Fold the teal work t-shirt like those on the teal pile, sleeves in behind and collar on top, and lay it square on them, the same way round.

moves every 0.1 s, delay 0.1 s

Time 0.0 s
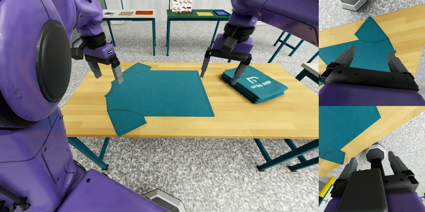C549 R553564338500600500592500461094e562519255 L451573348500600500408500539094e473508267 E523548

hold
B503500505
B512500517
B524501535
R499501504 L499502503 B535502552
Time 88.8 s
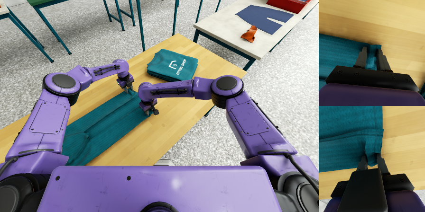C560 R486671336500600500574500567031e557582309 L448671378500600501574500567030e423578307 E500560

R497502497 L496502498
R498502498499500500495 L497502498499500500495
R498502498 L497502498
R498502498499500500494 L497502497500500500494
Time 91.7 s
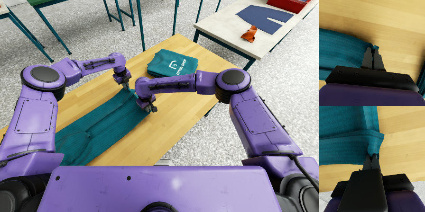C560 R484660334500600500574500567006e559576309 L446660376500600500574500567008e418569306 E500560

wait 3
R502494502 L503494502501500499500
R504487504501500499500 L505487504502500498500
R506480506502500498500 L507480506503500497500
R508476506503500497500e504486501 L507476507503500497500
R509473507503500496500 L508473507503500497500
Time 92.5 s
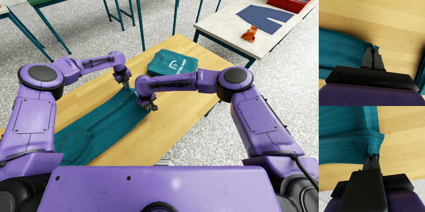C560 R485657335501600501574498567006e559573309 L447657377501600501574498567008e417567305 E500560

R510471508503500496500 L510471508503500496500
R511469509504500495500 L511468509504500496500
R511467510504500495500 L512467510504500495500e496489497
R512465511505500495500 L512464511504500495500e497489497
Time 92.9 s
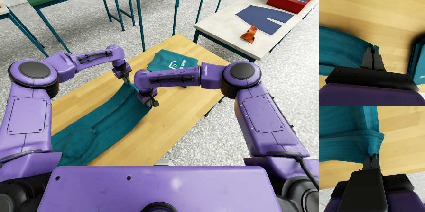C560 R488649337505600505574493567006e561568309 L450649379505600505574493567008e416564305 E500560

R513463511504500495500 L513463511504500495500e498490497
R514462513505501494500 L514461513505500495500
R515461513505500494500 L515461513505500494500
R516460514505500494500e504476495 L516459515506500494500
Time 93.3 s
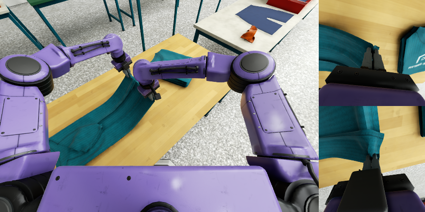C560 R492636341511599510573485567006e562559309 L454636383511599510573485567008e416559304 E500560

R517459515505500494500e505477494 L516459515506500493500
R517459515506500493500e504479494 L517458515506500493500
R516459514506500493500 L517459514506500493500
R514460513506500494500 L515460512506500494500
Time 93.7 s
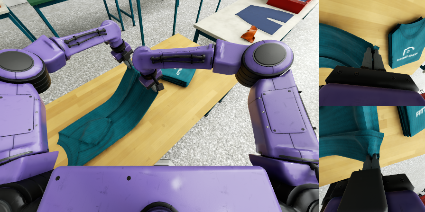C560 R498623346518597516572476565006e564551307 L459623388518597516572476565008e416555303 E500560

R512461511505500494500 L512461511505500495500
R510463508504500495500e500480492 L509464508504500495500
R508464506504500495500e498483493 L508465507504500496500
R506467505503500496500 L506467506504500496500
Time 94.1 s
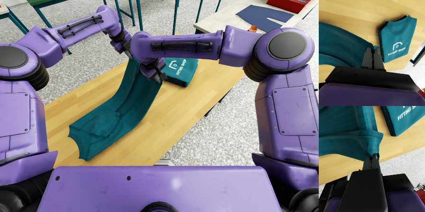C560 R502610350524595522570467564006e564544304 L464610392524595522570468564008e418551303 E500560

R505469505503501496500 L505468505504500496500
R504471504503501496500 L504470504
R504473503503500497500 L504473503503500497500
R503475502503500497500 L503475502502500498500
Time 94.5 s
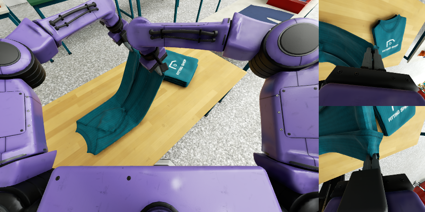C560 R504600351528593525569462562006e563539302 L465600394528592526568462562008e418548302 E500560

R502477502e499492495 L503477502502500498500
R502480501502500498500 L502480501502500498500
R501483501 L501484501
R501489500 L500489500
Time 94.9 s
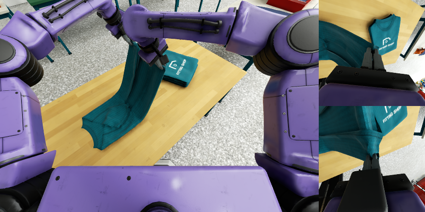C560 R504592352530591528567459561006e562535300 L466592394530591528568459561008e419546301 E500560

hold
hold
hold
hold
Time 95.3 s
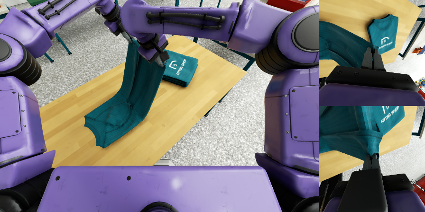C560 R505589352531591528567458561006e562534299 L466589394531591528567458561008e419545301 E500560

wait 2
Re501504503
Re503513508
R500500500e506524513
Re506531516
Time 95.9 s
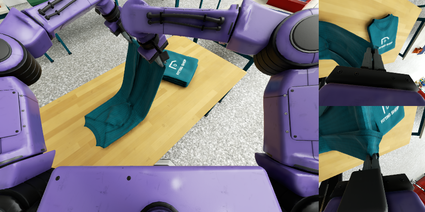C560 R505589352531591529567458561006e563535300 L466589394531591529567458561008e419545301 E500560

Re505534516
R496502496e500527512 L496501496500500499500
R487506488501500499500e492517507 L487505488
R478510480501500498500e485506502 L478509481501500498500
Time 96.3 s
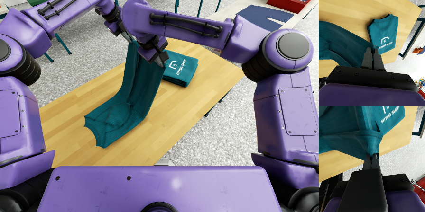C560 R504589352531591528567458561006e564545304 L466589394531591528567458561008e418545300 E500560

R473513475502500498500e480501500 L472513475e456501480
R471515474502500498500e479499499 L471515474502500498500
R472517474502500498500e478500498 L472517474
R473519475501500498500e475502498 L474519475502500498500
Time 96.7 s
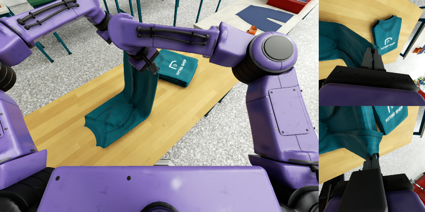C560 R496594344533589530566455560006e560547305 L458594387533590530566456560008e406545295 E500560

R474520475501500498500 L474520475
R473521475501500498500 L473521475501501498500
R472523474502500498500 L472523474501501498500
R472525474 L472525474502501498500
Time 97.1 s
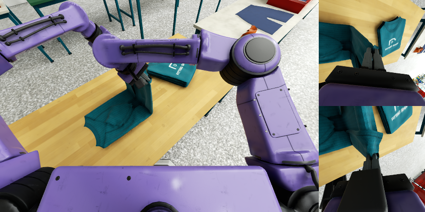C560 R487600336535588531565453559006e551547304 L449600378534588532566453559008e393547287 E500560

R473528475502500498500e471511496 L472528474502500497500
R473530475502500498500 L473530475502500498500
R473532475502500498500 L473532475502500497500
R472533475502500498500 L473533475
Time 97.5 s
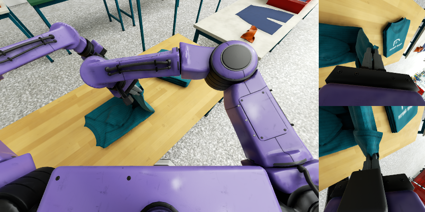C560 R478610328537587533564450558006e541550303 L440610370537587534564450558008e383552278 E500560

R473534475502500498500e468518490 L472534475502500498500
R478528479 L478528479501500498500
R486517486 L486518486
hold
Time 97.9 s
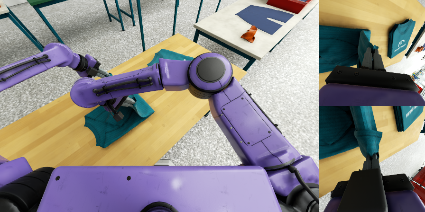C560 R469620320540585535563447557006e531555300 L431620362539585536563447557008e376559268 E500560

R500502499
hold
hold
hold
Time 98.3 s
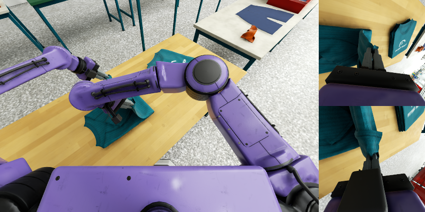C560 R468621320539585535563447557006e528556299 L430621361539585535563447557008e375560266 E500560

L500500500
L501500501 B500500501
R502500500 L502500501 B500500502
L502500501 B500500504
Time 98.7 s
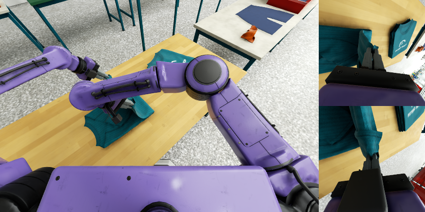C560 R468621320539585535563447557006e529556299 L431621362539585535563447557008e375560267 E500560

R502500500 L503499501 B500500506
R502499500 L503499501500501500500 B500500507
R503499501500501500500 L505499502 B500500508
R505499502 L507500503500502500500 B500500510
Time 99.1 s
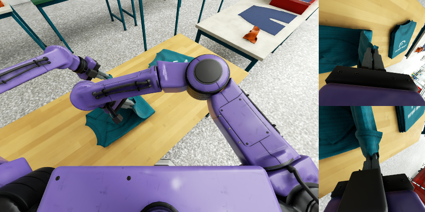C560 R469621320539585535563447557006e529556299 L431621362539585535563447557008e376560268 E500560

R507500502500502500500 L509500504 B500500512
R508500502500502500500 L510500505501502500500 B500500513
R508500502500503500500 L512499506501502500500 B500500513
R510500502500503500500 L514499506500503500500 B500500515
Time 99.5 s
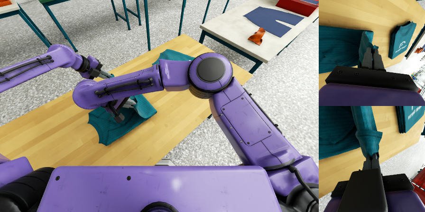C560 R471621320540585534564447556006e531555300 L434621363540585534564447555008e377559270 E500560

R511500503500503500500 L516499507500503500500 B500500516
R512500503500503500500e509498504 L517500507500503500500 B500500518
R513499504500504500500e510500505 L518500508500504500500 B500500519
R514500503500504500500 L519500508500504500500 B500500520
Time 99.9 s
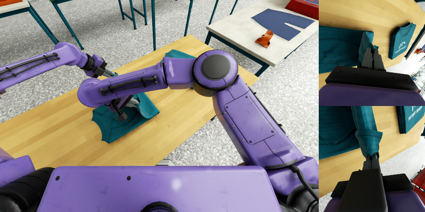C560 R475621321541585533566448553006e534554300 L439621366541585533566447553008e379558274 E500560

R515500503500504499500 L522500508500504500500e511500516 B500500520
R517500504500505499500 L524500508500504500500 B500500521
R518500504500505500500 L525499509501504500500 B500500523
R518499503500505500500 L526499509500505500500 B500500524
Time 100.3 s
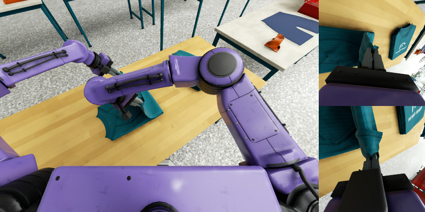C560 R480621323543585531568447550006e537554302 L446621368542585531569448550008e383557280 E500560

R518499503500505500500 L527499509501505500500 B500500524
R519499503500505500500 L528499509500506500500 B500500524
R521500503500506500500e516496504 L529500509500505500500 B500500525
R521500503500506500500e517497504 L530500509500506499500 B500500526
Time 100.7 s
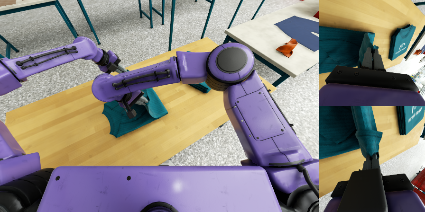C560 R486621324544585529571447546006e542552303 L455621372544585528572448546008e388557286 E500560

R522500502500506500500e516497504 L532500508500506499500 B500500527
R522500502500506499500e517496503 L532500508500506500500 B500500527
R522500501500506499500 L533500507500506500500 B500500527
R523500501500507500500 L534499507501506500500 B500500527
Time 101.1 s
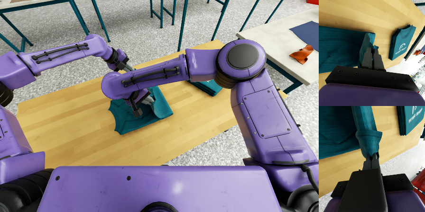C560 R493621325546585526574447541006e547551304 L465621374546585525575448541008e395557292 E500560

R524500501500507500500 L535500506501506500500 B500500527
R524500501500507500500 L535499506500506500500 B500500527
R524499500500506500500 L535499505500506500500 B500500527
R523499500500506500500e519496501 L535499505500506500500 B500500527
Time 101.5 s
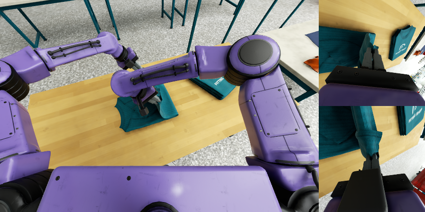C560 R500621325548585522577447535006e553548304 L477621377548585522577448535008e403557298 E500560

R523499499500506500500e520497501 L535500504500506499500 B500500527
R524500499499507499500 L535500504501506499500 B500500526
R524500498499507499500 L535500503500506499500 B500500526
R523500498500507500500 L535500502500506500500 B500500525
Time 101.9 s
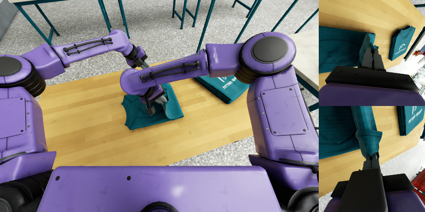C560 R508621325550585518579447530006e559547305 L488621378550585519579447530008e411558302 E500560

R523500498500506500500 L534499501500506500500e526507511 B500500525
R522500497500506500500 L534499500501506500500e526508511 B500500524
R522500497500506500500 L533499500501506500500 B500500524
R521500496500506500500e518498498 L532500500501506500500 B500500523
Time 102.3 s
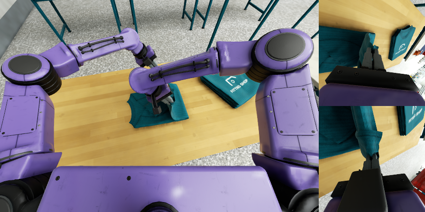C560 R515621324551585515581447524006e565545304 L499621378550585515582447524008e420560306 E500560

R520499496500506500500e518498498 L532500499500506500500 B500500522
R520499496500505500500 L531500498500505500500 B500500520
R520499496500505500500 L530499498500505500500 B500500520
R519500496500505499500 L529499498500505500500 B500500519
